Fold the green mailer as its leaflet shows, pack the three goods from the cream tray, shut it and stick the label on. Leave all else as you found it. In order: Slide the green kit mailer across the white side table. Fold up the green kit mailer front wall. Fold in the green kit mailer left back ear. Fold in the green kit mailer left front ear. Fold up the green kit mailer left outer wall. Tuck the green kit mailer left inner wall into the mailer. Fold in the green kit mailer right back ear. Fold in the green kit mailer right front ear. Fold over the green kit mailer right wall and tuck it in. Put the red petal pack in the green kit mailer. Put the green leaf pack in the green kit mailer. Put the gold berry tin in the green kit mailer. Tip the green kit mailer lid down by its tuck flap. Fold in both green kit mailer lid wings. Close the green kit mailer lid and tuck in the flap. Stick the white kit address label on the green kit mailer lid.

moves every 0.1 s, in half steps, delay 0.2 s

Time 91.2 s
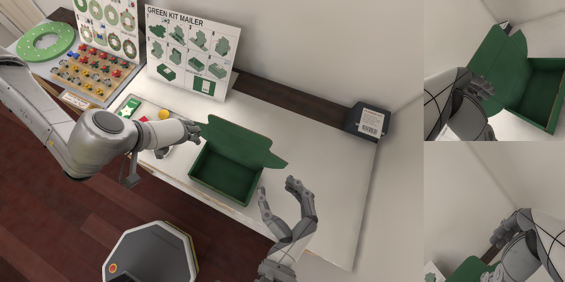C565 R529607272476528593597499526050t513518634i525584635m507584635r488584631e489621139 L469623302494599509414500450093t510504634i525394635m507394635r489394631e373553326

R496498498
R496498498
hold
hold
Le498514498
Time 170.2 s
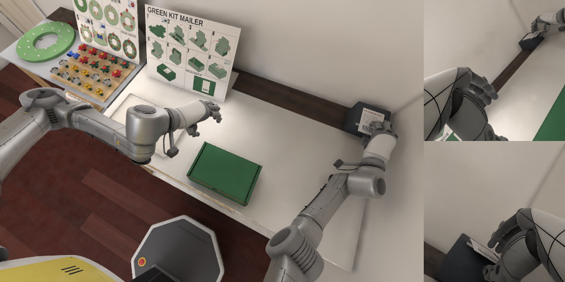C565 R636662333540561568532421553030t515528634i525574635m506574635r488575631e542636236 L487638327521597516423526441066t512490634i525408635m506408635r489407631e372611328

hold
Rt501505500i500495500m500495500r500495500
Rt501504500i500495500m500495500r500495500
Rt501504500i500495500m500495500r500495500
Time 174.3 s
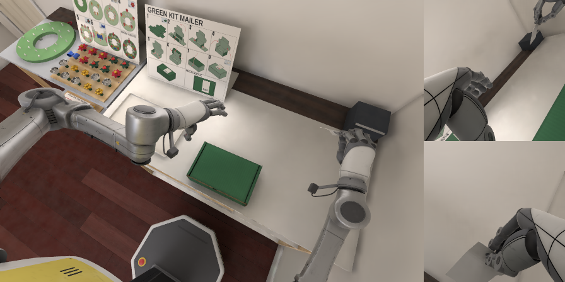C565 R594637317527553581516415550000t518545634i524557635m506558635r489554630e537654192 L487638327521597516423526441104t508520627i525378629m507377629r489377626e372611328

Rt497512496
R498498496t497512496 L498496496
R498498496t497512495
Rt497512495m500495498
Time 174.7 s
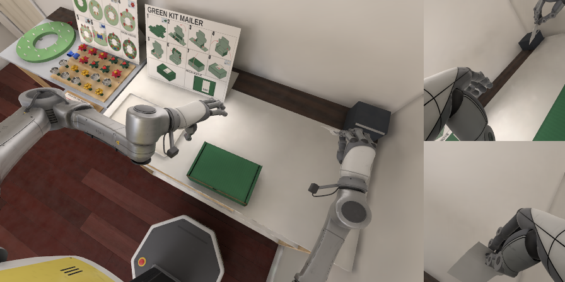C565 R594637317527553581516415550000t518545634i524557635m506558635r489554630e537654192 L487638327521597516423526441104t508520627i525378629m507377629r489377626e372611328

Rt497512495
Rt497512495
Rt497513495i499491496
Rt497513495 B498503500
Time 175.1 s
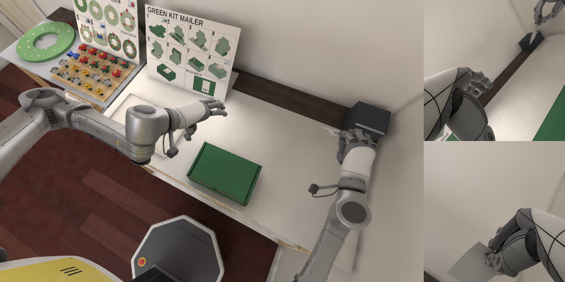C565 R594637317527553581516415550000t518545633i525557635m507558635r489554630e537654192 L487638327521597516423526441104t508520627i525378629m507377629r489377626e372611328

Rt497513495i498492497 B491510500
R496496496500500500500t496513495m499494497 B482521501
Rt496512495i498492497 B473531501
Rt496512495 B466539502
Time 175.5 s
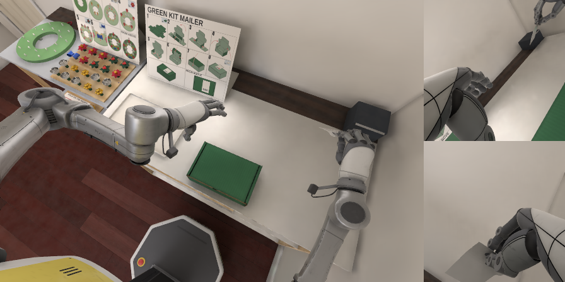C565 R593638316526553581516415550000t518545633i525556635m507558636r489554630e535654191 L486638327520597516423526441104t508520627i525378629m507377629r489377625e370611327

Rt496513496m500495498 B461543502
Rt496513496 B460545502
Rt496513495 B462544502
Rt496513495 B466539501
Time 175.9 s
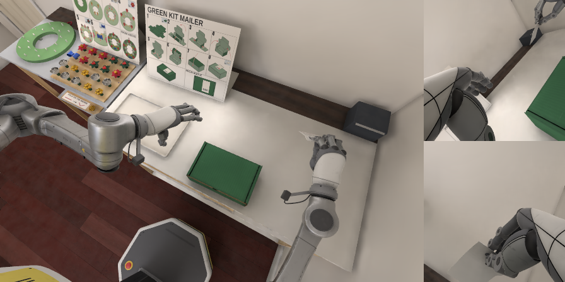C565 R571637311526553581516415550000t518545633i525556635m506557635r489554630e515654186 L463637322521597516424526441104t508520627i525378629m507377629r489377625e349610322

Rt496512495 B472532501
R502500500t496512495 B480522501
Rt496512495 B490511501
Rt496513495
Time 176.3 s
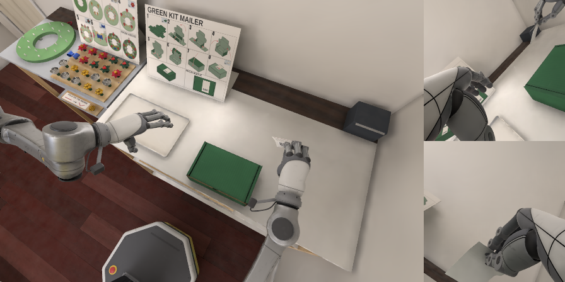C565 R549637307526553581516415550000t518545634i525557635m507558636r489554630e493654182 L441638316521596516424526441104t508520627i525378629m507377629r489377625e327611316

Rt496513495
Rt496512495
Rt495512495
Rt495512495m500495497
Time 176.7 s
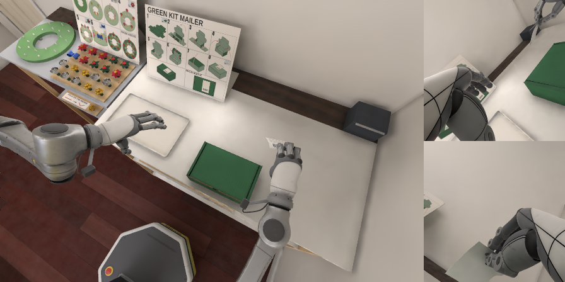C565 R546638306526553581516415551000t518545634i525556635m507557636r489554630e490654181 L439638316521597516424526440104t508520627i525378629m507377629r489377625e324611315

Rt495513495
Rt495513495
Rt495513495
Rt495513495
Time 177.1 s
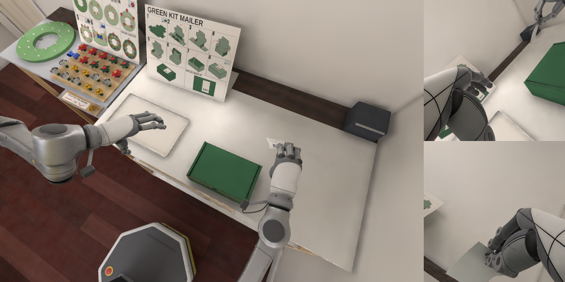C565 R545637306526553581516415550000t518545633i525556635m507557635r489554630e490654181 L438638315521597516424526440104t508520627i525378629m507377629r489377625e323611315

Rt495512495
R479496490500506500500t495512495 L513502491498500498500
R452496478500512500500t495512495e483510465 L539506482494502497500
R435496470502516498500t495512495e423536489 L554510475490502497500
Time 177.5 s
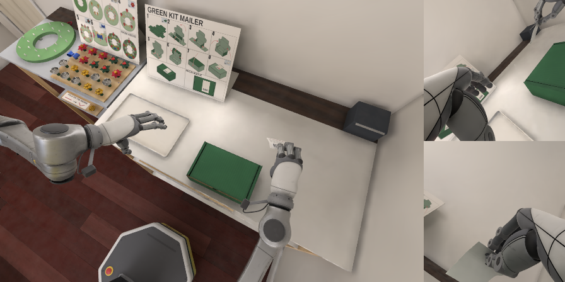C565 R545637306526553581516415550000t518545633i525556635m507557635r489554630e491654179 L439638315521597516424526440104t508520627i525378629m507377629r489377625e325611315

R427498467504520498500t495513495e369552512 L564512470488504495500
R418500463504520500500t495513495i498493497e347546514 L570514470488504495500
R416504459506518497500t495512495e369530490 L573514467486504495500
R416510457510514495500t495512495 L577514465485504493500
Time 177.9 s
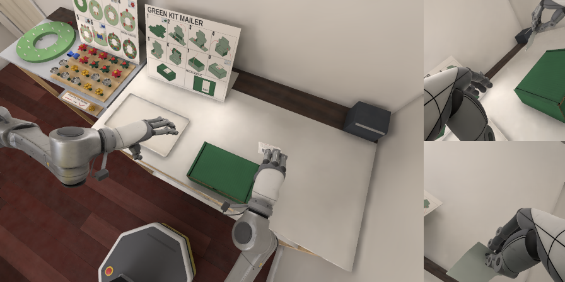C565 R534637301536551578521414547000t518545633i525556635m507557635r489554630e474661177 L450640310523597509423523440104t508520627i525378629m507377629r489377625e334614314

R420516457515506493500t495512496 L579514465487502493500
R420522459517502490500t495512496m499495498 L579516465487502493500e567518482
R420530459519500488500t495512496 L579516465485504493500
R422530459519496488500t495512495i499492497 L575514467485504493500
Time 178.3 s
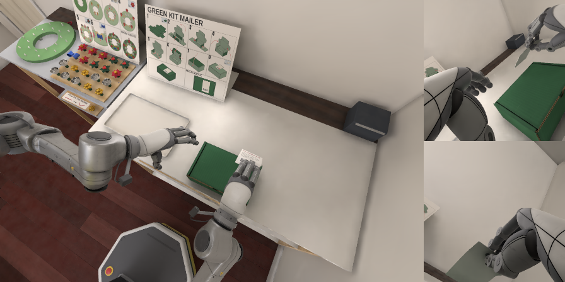C565 R516639292546544577523410538000t518544633i524556635m507557635r489554630e453665169 L466644303526596498423519440104t508520627i525378629m507377629r489377625e349619312

R447522473513496493500t495512495 L548508480
R479510490t495512495
Rt495513495i498493497
Rt495513495 L494498501
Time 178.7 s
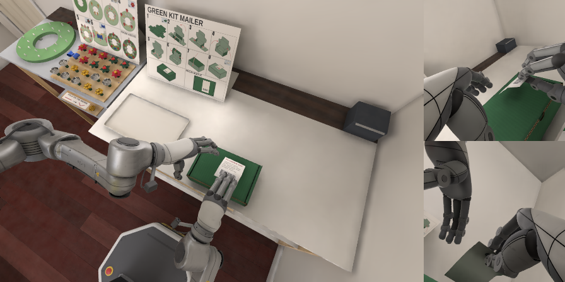C565 R502643285548531582516405527000t518544633i525556635m506557635r489554630e461662152 L481647296529595488422516440104t508520627i525378629m507377629r489377625e361621308

Rt495513495
R498498498t495513495
R498500500t495513495
R501508506498498500500t495513495
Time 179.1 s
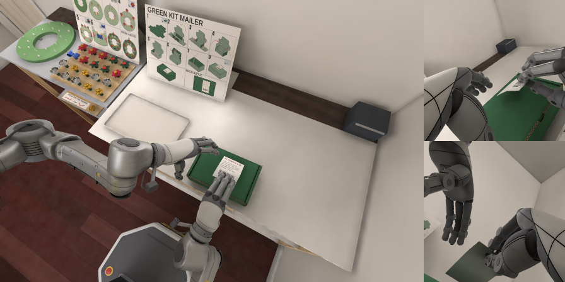C565 R501644285548531582516405527000t518544633i525556635m506557635r489554630e462661151 L481647296529595488422517440104t508520627i525378629m507377629r489377625e361621307

R503512512496498500500t495513495
R503514512494500503500t495513495
R503516506492500505500t495513495 L513502493
R498520496489500507500t495513495 L544508478
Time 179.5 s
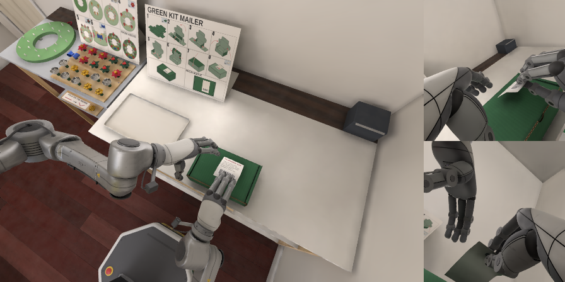C565 R502645286547532582516405528000t518544633i525556635m506557635r489554630e463661152 L481647296529595488422517440104t508520627i525378629m507377629r489377625e361621307

R495524490483500510500t495513495 L567514468e568504476
R495526488481500510500t495513495 L569520466e568504472
R495524490479500512500t495513495 L552526473500498498500e550508471
R495526492479500512500t495513495 L525538486
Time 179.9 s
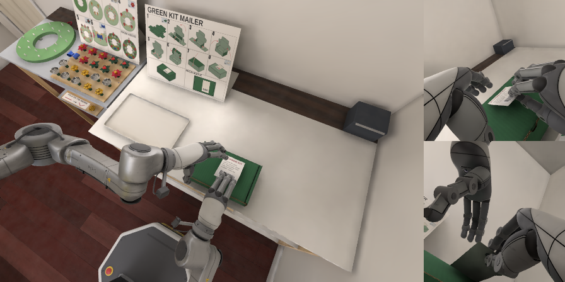C565 R502651286545542579521409536000t518544633i525556635m506557635r489554630e457663153 L490649292529595488422516440104t508520627i525378629m507377629r489377625e370622304

R493520495483500510500t495513495 L506548497
R494510497t495513495 L498548502
Rt495513495 L498542500
Rt495513495 L500530502
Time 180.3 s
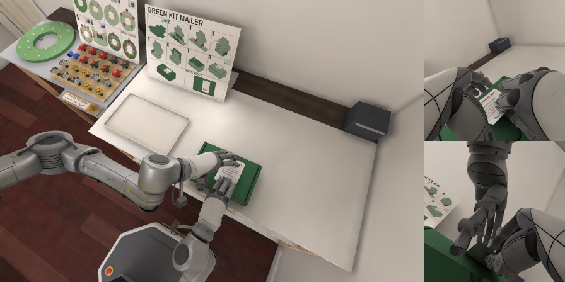C565 R501657285541556572528417549000t518544633i525556635m506557635r489554630e439664159 L497657289530595488422517439104t508520627i525378629m507377629r489377625e376625299

R500498498t495513495 L502518502
Rt495513495
Rt495513495
Rt495513495 Lm499501501
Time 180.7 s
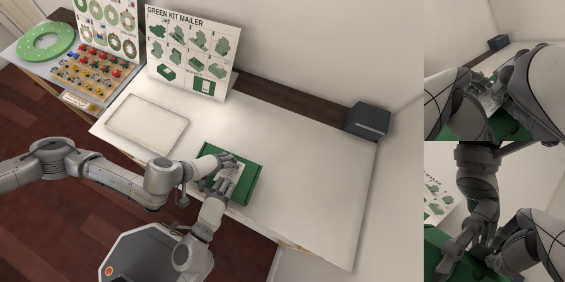C565 R501657284540557572528418549000t518544633i525556635m506557635r489555630e437664160 L498664290530595489422518439104t508520627i525378629m507376629r489376625e375628296

Rt495513495 Lr499502501
Rt495513495 Lm499502501
Rt495513495 Lm499502502
R498500500t495513495
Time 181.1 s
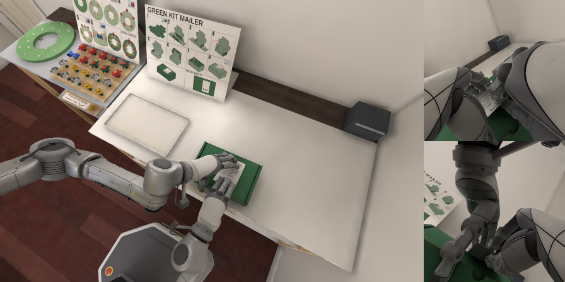C565 R501657284541557572528418549000t518544633i525556635m506557635r489555630e437664160 L498664290531594489423519439104t508520627i525378629m507376629r489376625e375629296

Rt495513495 Lm498502502
Rt495513495m500495497
Rt495513495
Rt495513495 Lr500502500
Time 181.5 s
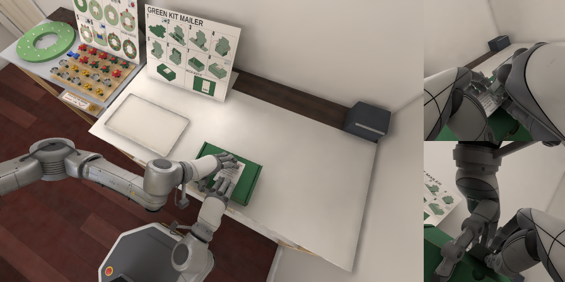C565 R501657284541557572528418549000t518544633i525556635m506557635r489555630e437664160 L498664290531594489423519439104t508520627i525378629m507377629r489376625e375629296

Rt496510497i499494498m499496498
R498496502t498504499i500498499m500498499
R498492504t500499500i500501500m500501500e493502513 Lm498503501
R500490504r500501500e493502513
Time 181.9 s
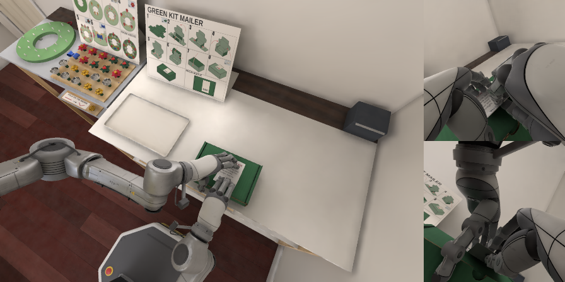C565 R501657284541557572528418549000t518544633i525556635m507557635r489555630e437664160 L498664290531594490423519439104t508520627i525378629m507377630r488377625e375629296

R500488504t500499500i500501500m500501500r500502500e495502512 Lr500500501
R498488504t500499500i500501500m500501500e497500510
R498490502t500497500i500503500m500503500r500503500e499500508
R495492492t499493500i500508500m500507500r500508501e500500496
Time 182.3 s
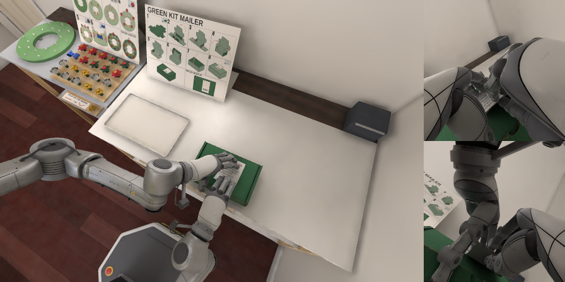C565 R501656285540557572528418549000t517543634i525557635m507558635r489556630e436664162 L498664290531594490423519440104t508520627i525378629m507377629r489377625e375629296

R490496483t498489500i500510500m500509500r500510501e498498482
R488498477t498488500r500509501e498496476
R488498475t499496500e496496474 Lr500501500
R488500475t500501500r500503500e496496476
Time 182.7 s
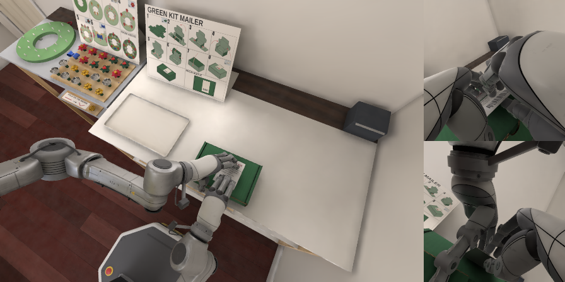C565 R501655284541557571528418549013t516536634i525565635m507565635r489563631e435664161 L498664290531594490423519440104t508520627i525378629m507377629r489377626e375629296

R488500475e496496474
R485496471e495494468
R485496465e493490465 Lm498504501
R488496475e494492476
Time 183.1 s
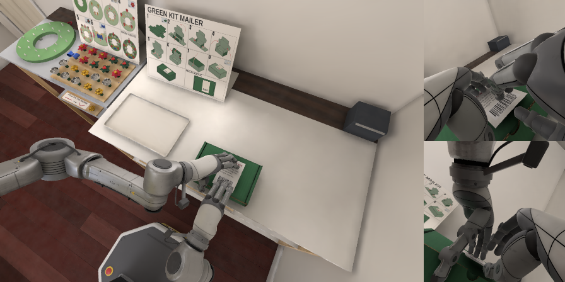C565 R498655279541557572528418549020t516532634i525568635m507568635r489569631e434663155 L498664290531594489423519440104t508520627i525378629m507377629r489377625e375629296

Re499498492 L496506500
hold
hold
R518522474490492503500e541496468 Lm498504502
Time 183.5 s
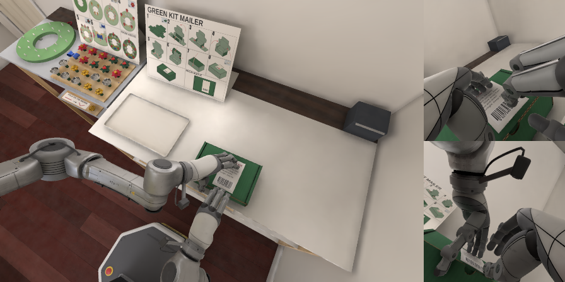C565 R496654274541557572528418549020t516532634i525568635m507568635r489569631e432662149 L498664290531594489423519440104t508520627i525378629m506377629r489377625e375629296

R532548455483484508500
R529568469489486507500
R518576496 Lm498505502r499501500
R509554511498500500500 Lm498505502
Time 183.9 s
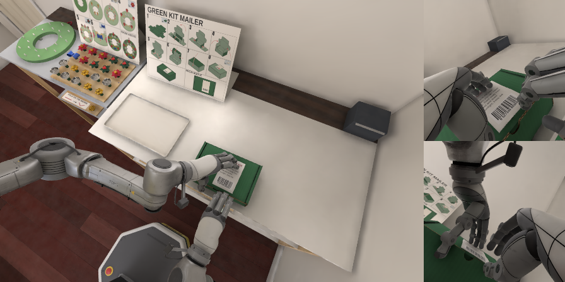C565 R499659269535562570527422556020t516532634i525568635m507568635r489569631e441661142 L497664290531594489422519440104t508520627i525378629m507376629r489377625e375629296

R503522512 L496506500
R499504508 L488506483m499505502
Rm500502501 L481504464e496506496
R498498502 L478504454m499508502
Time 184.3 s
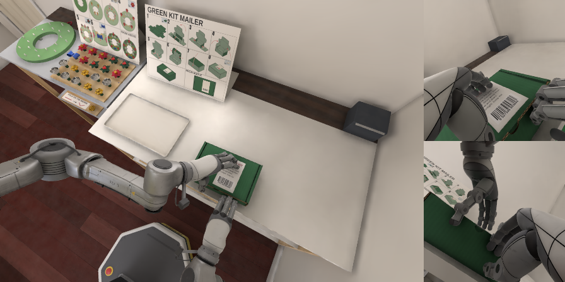C565 R502671270532564570527423558019t516532634i525568635m507567634r489569631e455658138 L498664290532594490423519440104t508520627i525378629m506376629r488377625e375629296

Rm500504501 L478504452m500508502r500500501
Rm500504501 L478504452
Rm500505502 L478504452
L478502454m500507502e495510490
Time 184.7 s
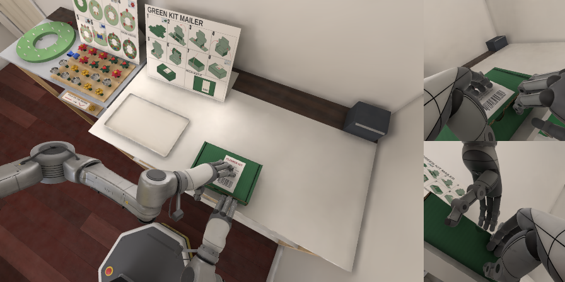C565 R502671270533564570527423558019t516532634i525568635m506566634r489569631e455658138 L494664281531594490423519439104t508520627i525378629m505375629r488377625e373632294

R498494496t500497500i500503500m500508502r500503500 L478498456e497506494
R496476476498500500500t499495500i500505500m500510501r500505500 L485474471
R500454456494500503500m500510501e440500485 L491448491m500504501
R518436456490502505500m500502499e425508517 L485436511m500497499r500500499
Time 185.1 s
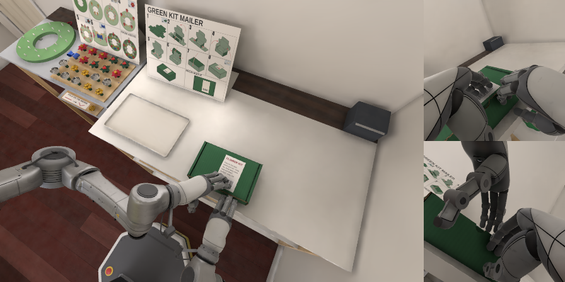C565 R502671270532564569527423558021t516532634i525569635m506569636r489570631e454658138 L490664272531594489423519439104t508520627i525378629m506379630r488377626e371635291

R539426466488502505500m500497499e437518554 L472440529m501495498
R552424473484502505500m500496499e470522569 L455450554m501495498
R554426473485504507500e512520563 L442456572
R554426471485504507500e545516554 L437458580
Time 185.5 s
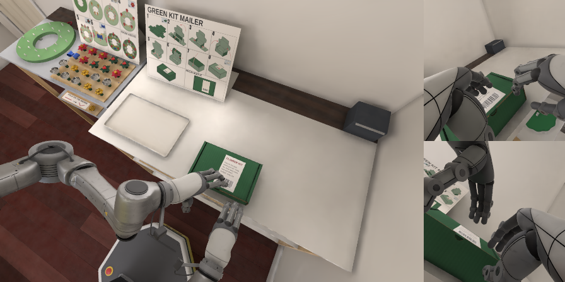C565 R506658262531569565530428562031t515528634i525573635m506576636r489574631e441660141 L486652274530595488423517439104t508520627i525378629m506380630r488377625e371631296

R550430473484504505500e564510544 L438462574
R531454483490504503500 L460476544
R509482493 L485490513
R498496498500500500500
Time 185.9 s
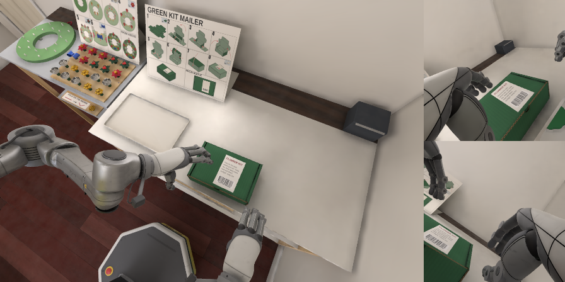C565 R518644256528578556535437569030t515527634i525573635m506574635r489574631e449663152 L474644290530595488423517439104t508520627i525378629m507378629r488377625e357625306

R498498498
L498500500
hold
hold
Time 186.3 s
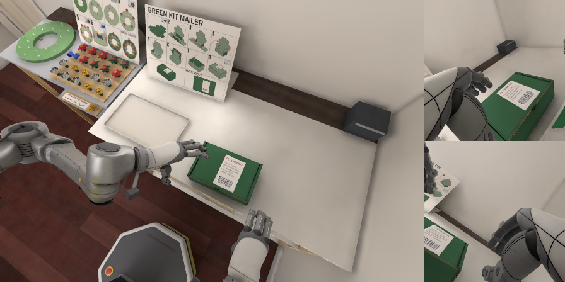C565 R519642255528579555536438570030t515527634i525573635m506574635r489574631e451663153 L473643292530595488422517439104t508520627i525378629m507378629r488377625e355623307

hold
hold
hold
L498498498
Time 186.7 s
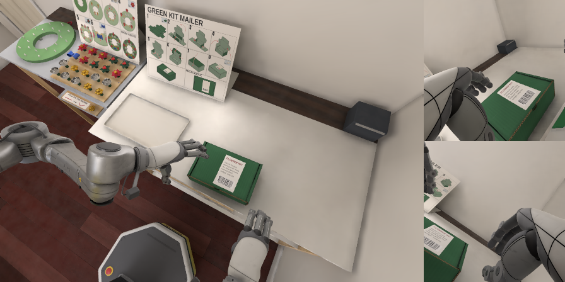C565 R519642255528579555536438570030t515527634i525573635m506574635r489574631e451663153 L473643292530595488422517439104t508520627i525378629m507378629r488377625e355623307

hold
hold
hold
hold
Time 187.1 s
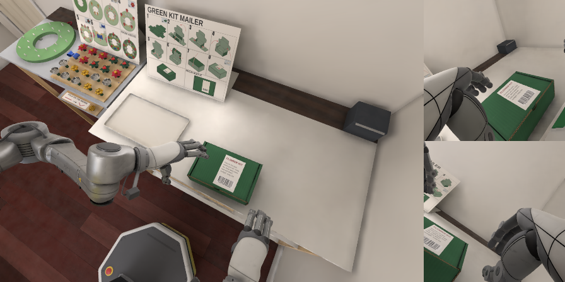C565 R519642255528579555536438570030t515527634i525573635m506574635r489574631e451663153 L473643292530595488422517439104t508520627i525378629m507378629r488377625e355623307

done
